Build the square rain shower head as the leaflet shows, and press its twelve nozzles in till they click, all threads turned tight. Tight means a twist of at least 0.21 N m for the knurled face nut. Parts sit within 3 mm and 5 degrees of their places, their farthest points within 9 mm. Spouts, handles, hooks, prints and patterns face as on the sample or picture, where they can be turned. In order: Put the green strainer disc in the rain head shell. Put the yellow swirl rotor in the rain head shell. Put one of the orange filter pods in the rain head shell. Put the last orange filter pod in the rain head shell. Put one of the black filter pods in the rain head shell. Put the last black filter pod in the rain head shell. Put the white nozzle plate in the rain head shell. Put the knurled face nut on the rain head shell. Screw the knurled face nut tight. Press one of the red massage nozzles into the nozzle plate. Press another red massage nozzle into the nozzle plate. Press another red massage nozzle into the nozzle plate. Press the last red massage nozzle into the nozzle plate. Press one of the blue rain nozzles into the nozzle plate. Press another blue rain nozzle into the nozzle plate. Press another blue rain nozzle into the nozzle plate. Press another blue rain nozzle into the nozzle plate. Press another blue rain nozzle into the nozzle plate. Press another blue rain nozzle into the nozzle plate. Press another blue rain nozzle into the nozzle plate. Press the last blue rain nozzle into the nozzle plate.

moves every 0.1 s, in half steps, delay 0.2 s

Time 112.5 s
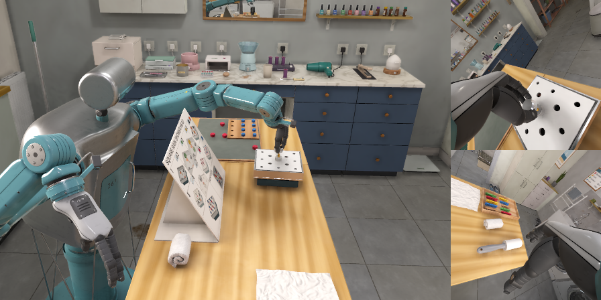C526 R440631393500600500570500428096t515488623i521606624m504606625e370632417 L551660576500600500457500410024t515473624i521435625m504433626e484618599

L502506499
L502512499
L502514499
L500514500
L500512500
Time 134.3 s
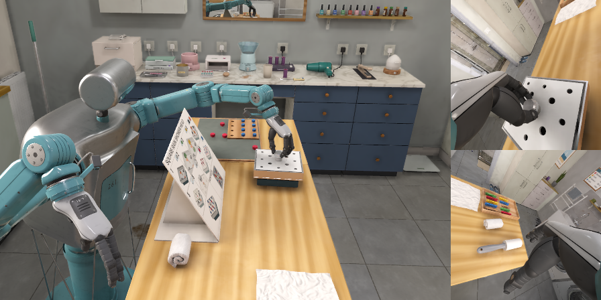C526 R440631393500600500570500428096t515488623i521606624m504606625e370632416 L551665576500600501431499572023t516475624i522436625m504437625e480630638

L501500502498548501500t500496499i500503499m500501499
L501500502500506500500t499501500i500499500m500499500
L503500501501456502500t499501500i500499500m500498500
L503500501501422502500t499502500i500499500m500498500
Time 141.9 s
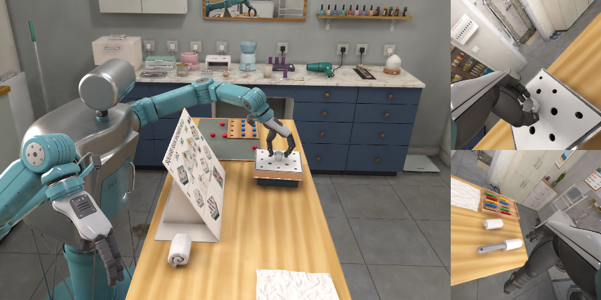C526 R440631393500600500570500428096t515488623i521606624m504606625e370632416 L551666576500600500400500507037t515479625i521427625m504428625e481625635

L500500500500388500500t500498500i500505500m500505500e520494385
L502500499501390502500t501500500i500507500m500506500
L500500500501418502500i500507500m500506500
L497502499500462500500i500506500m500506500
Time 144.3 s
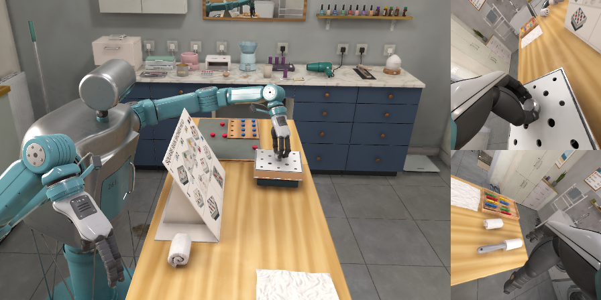C526 R440631393500600500570500428096t515488623i521606624m504606625e370632416 L551666576500600501461499592028t516477625i522434626m504435626e483632632

L499500498497400499500t500502500i500494499m500495500e489466509
L499500498497398499500i499496500
L502498499498394501500i499499500
L502500499500390500500t500497500m500501500
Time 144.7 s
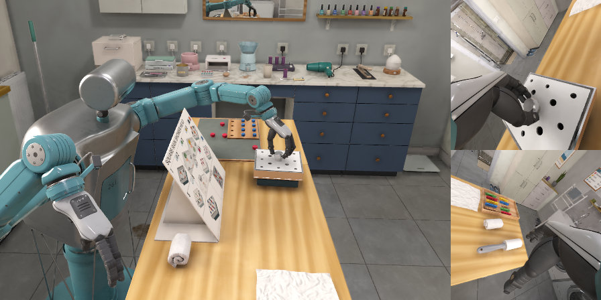C526 R440631393500600500570500428096t515488623i521606624m504606625e370632416 L551666576500600501411499545036t516480625i522428626m504428626e479627639

L503500501500386500500t500493500i500506500m500506500e521472415
L501500502500384500500
L500498500500386500500t500499500i500506500m500506500
L500500500501390502500i500506500m500506500
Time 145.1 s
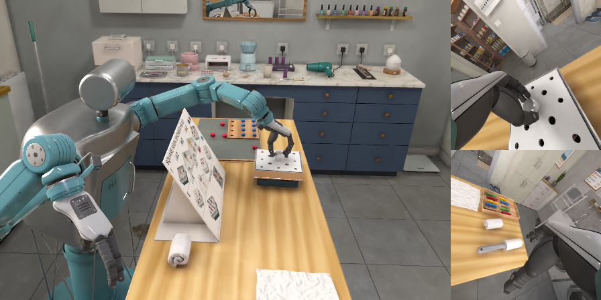C526 R440631393500600500570500428096t515488623i521606624m504606625e370632416 L551666576500600500405500468034t516477625i521428626m504429626e482621627

L499502498501414502500i500506500m500506500
L496502498501456502500i500506499m500506499
Lt501493499i500504499m500503499
L497502499500500500500t501484496i499509497m500505497
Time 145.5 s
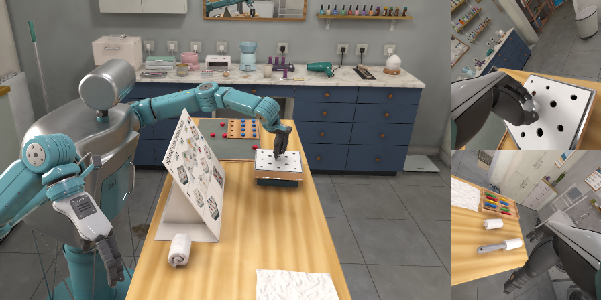C526 R440631393500600500570500428096t515488623i521606624m504606625e370632416 L551665576500600500453500412027t515478625i521435626m504436626e485622604

Lt501475493i499514495m500507496
Lt501474492i499516494m500508496
L499500498498506501500
L499500498498538501500e497486548
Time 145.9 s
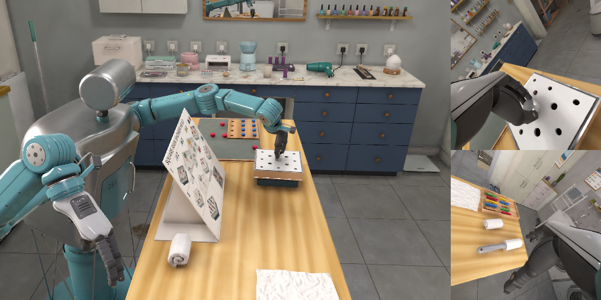C526 R440631393500600500570500428096t515488623i521606624m504606625e370632416 L551665576500600500457501410024t515475624i521436626m504437625e485622602

L499500498500574500500
L500500500500590500500t501483495i499511496m501506497
L500500500499592503500t501482495i499512496
L500500500499594503500t501480494i499513495m501507497e481502589
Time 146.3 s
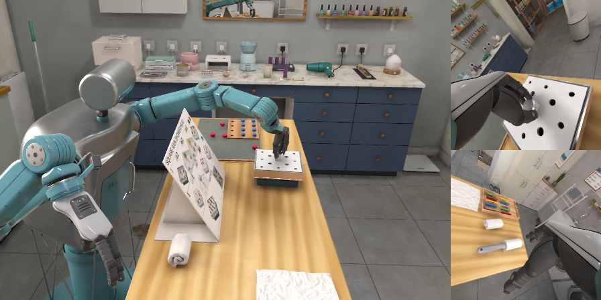C526 R440631393500600500570500428096t515488623i521606624m504606625e370632416 L551666576501600500435501424023t515475624i521436625m504437625e485620611

L498500501500594500500t501477493i499515495m500508497
L498500501500594500500t501476493i499516495
L500500500498586501500t500482495i499512496m500506498
L501500502497556499500t500494499i500504499m501502499
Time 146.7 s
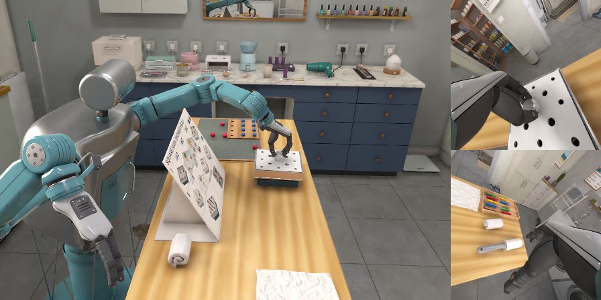C526 R440631393500600500570500428096t515488623i521606624m504606625e370632416 L551666576500600501402500482023t516475624i521436625m504437625e482621630

L501500502499516498500t500501500i500500499m501500500
L501500502500466500500t500502500i500499500m500499500
L501500502501428502500t499502500i500498500m500498500e512478456
L501500502501410502500t500502500i500498500m500498500
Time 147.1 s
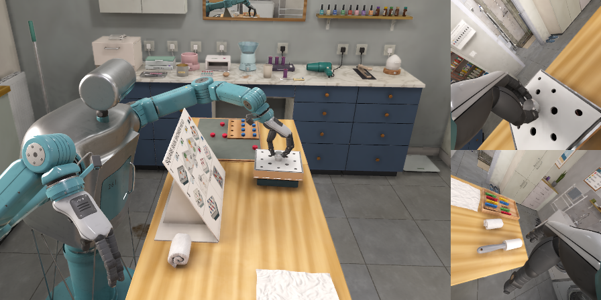C526 R440631393500600500570500428096t515488623i521606624m504606625e370632416 L551666576501600500402501522025t516476625i522435625m504436625e480625637

L500500500500406500500t500494499i499503499m500502499e516478427
L500500500500406500500t500485497i499509498m500505499
L500498500500406500500t501477494i499514496m500508497
L500500500500408500500t503475493i499515496m500508498
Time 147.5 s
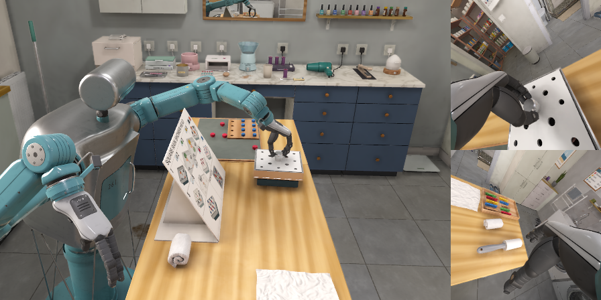C526 R440631393500600500570500428096t515488623i521606624m504606625e370632416 L551666576500600500407500464028t516477624i522433625m504434625e483621626

L500500500502414499500i499515495m500507497
L500498500502446499500t505476493
L499500498500480500500
hold
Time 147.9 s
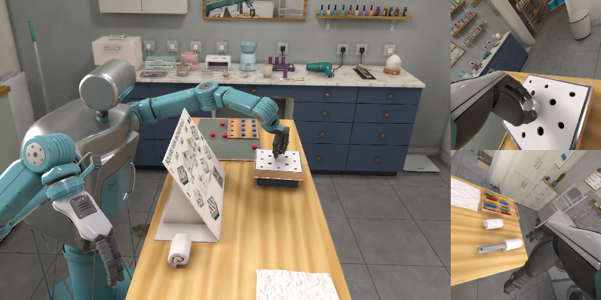C526 R440631393500600500570500428096t515488623i521606624m504606625e370632416 L551666576500600500449500414024t514475624i521435625m504437625e485622606

L500500500500500500500
hold
L502500499500522500500t504474491i499516494m501507497e498488524
L502500499500558500500m501508497
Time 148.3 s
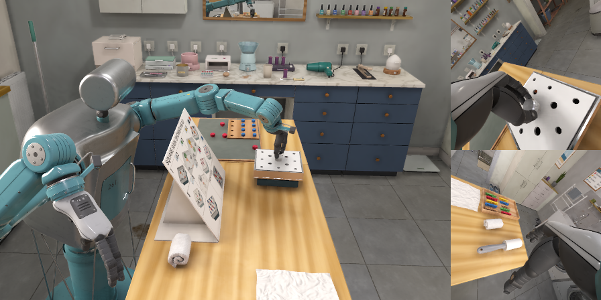C526 R440631393500600500570500428096t515488623i521606624m504606625e370632416 L551666576500600500457500410023t514474624i521435625m504437625e485623602

L502500499500576500500i499517494
L502498499500570500500
L502498499500560500500
L502498499500554500500e489500554
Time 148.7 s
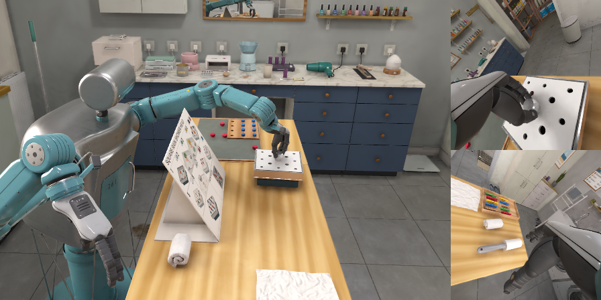C526 R440631393500600500570500428096t515488623i521606624m504606625e370632416 L551666576500600500430500428023t515474624i521435625m504437625e485620613

L502498499499554498500
L502500499497554499500
L502500499498554501500
L502498499500554500500e488504539
